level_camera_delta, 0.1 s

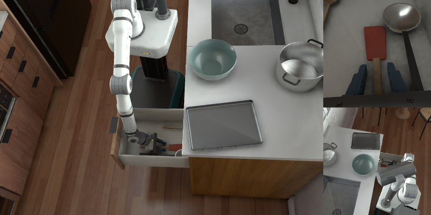R -170 1678 675, 72 69 -5, -7 -1 -100, 35. Camera 1696, -9 87 49, 99 11 0

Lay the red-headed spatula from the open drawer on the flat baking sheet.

R500501500500500500465
